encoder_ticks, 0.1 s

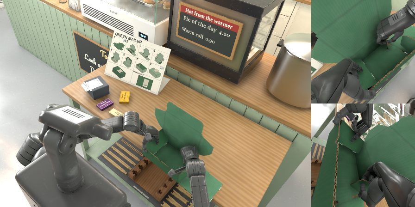R joints 35 31 -43 101 39 -52 -13, 534 -94 840, 36 1 -93, 58 78 23, 0, tips 16 34 107, 20 48 107, 7 46 62, -10 43 56, -22 42 50. L joints 42 28 -45 110 35 -86 42, 464 81 872, -12 -10 -99, -97 24 10, 45, tips 25 -6 124, 13 -88 128, 7 -44 75, -10 -40 66, -21 -39 59. Torso joints 297. Base. Camera -140 -371 1896, 58 42 -70, 62 -78 5
2450,2401,1562,3192,2493,1459,1905,0,16,34,107,20,48,107,7,46,62,-10,43,56,-22,42,50,2524,2365,1533,3303,2448,1064,2523,45,25,-6,124,13,-88,128,7,-44,75,-10,-40,66,-21,-39,59,297,0,0,2048

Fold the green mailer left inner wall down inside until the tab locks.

2442,2398,1557,3181,2495,1472,1898,0,20,48,96,24,31,93,7,45,63,-10,43,56,-22,42,50,2558,2379,1530,3265,2545,1065,2400,47,24,-3,124,12,-89,128,7,-44,75,-10,-40,67,-21,-39,59,297,0,0,2048
